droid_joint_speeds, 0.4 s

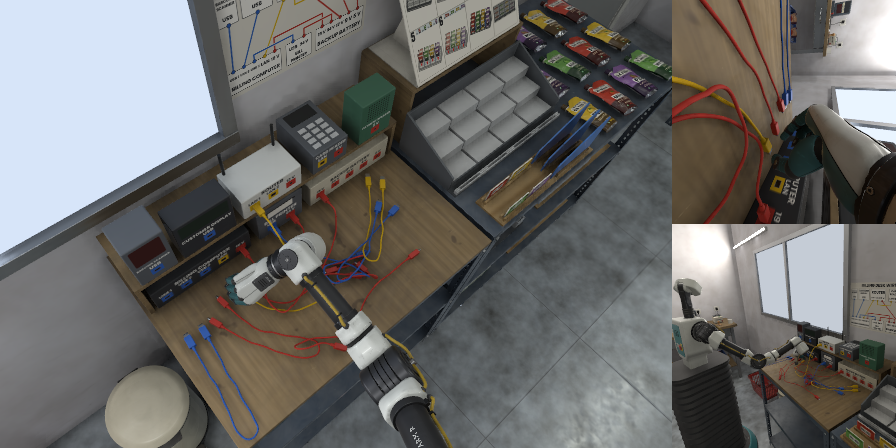R joints 39 32 66 74 -77 -120, 628 -371 870, 70 3 -71, -5 100 0, 14, tips 15 26 124, 15 68 125, 6 43 74, -10 40 66, -21 39 60. Torso joints 332. Base. Camera 212 -91 1967, 25 -44 -86, -82 -57 5

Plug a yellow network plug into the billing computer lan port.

[0.02, -0.04, -0.18, -0.01, 0.04, -0.18, 0.85, 0.000, 0.000, 0.000, 0.000, 0.000, 0.000, 0.000, 0.000, 0.000, 0.000, 0.000, 0.000, 0.000, 0.000, 0.000, 0.000, 0.000, 0.000, 0.000]
